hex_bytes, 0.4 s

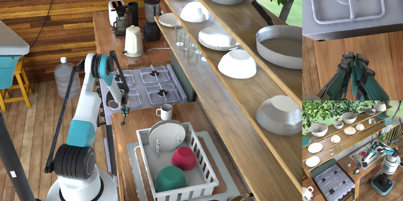R -159 1280 1488, 6 95 31, 99 -1 -15, 7. Camera 1334, 0 62 78, 100 0 0

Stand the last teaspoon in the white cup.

8ED9A06345F99E7974FFF
